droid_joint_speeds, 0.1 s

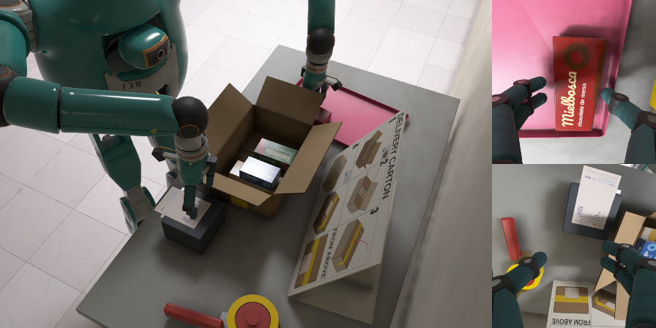R joints 107 45 -93 87 106 -76 -69, 499 -92 210, -1 0 -100, -64 77 1, 69, tips 0 -44 145, 12 42 147, -12 42 147. L joints 83 93 -113 115 -95 45 -37, 326 419 35, 0 -3 -100, 25 -97 3, 70, tips 0 44 145, 12 -43 147, -12 -43 147. Torso joints 479. Base. Camera 995 -357 993, -50 39 -77, 62 78 0

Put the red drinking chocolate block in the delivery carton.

[0.00, 0.01, 0.00, 0.03, 0.00, 0.01, 0.02, 0.45, 0.000, 0.000, 0.000, 0.000, 0.000, 0.000, 0.000, 0.000, 0.000, -0.05, -0.03, -0.02, 0.00, -0.07, -0.06, 0.05, 0.44, 0.000, 0.000, 0.000, 0.000, 0.000, 0.000, 0.000, 0.000, 0.000, 0.001, 0.000, 0.000, 0.00]
